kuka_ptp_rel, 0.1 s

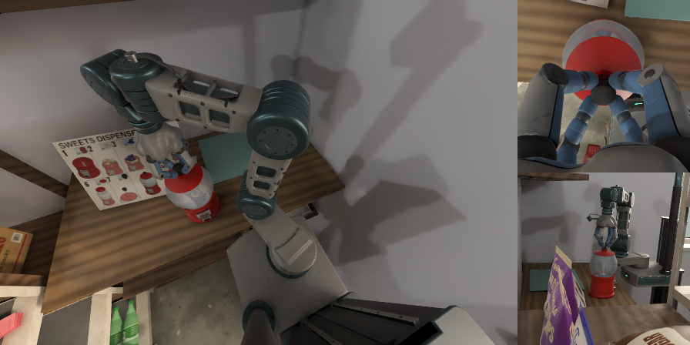R joints -16 -40 -16 107 16 89 172, 376 238 289, 0 0 -100, -67 -74 0, 26, tips 0 -23 156, 22 0 157, 0 22 156, -23 0 156. Torso joints 586. Base. Camera 6 135 706, 51 -22 -83, -39 -92 0

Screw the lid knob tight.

PTP_REL {A1 -0.20, A2 0.56, A3 -0.15, A4 0.15, A5 -0.14, A6 -0.01, A7 -0.23}
GRIP(28.6)
SET_thumb({thumb_x 0.0, thumb_y -1.2, thumb_z 0.0})
SET_index({index_x 3.1, index_y 0.0, index_z 0.0})
SET_middle({middle_x 0.0, middle_y 2.1, middle_z -0.9})
SET_ring({ring_x -1.2, ring_y 0.0, ring_z 0.0})
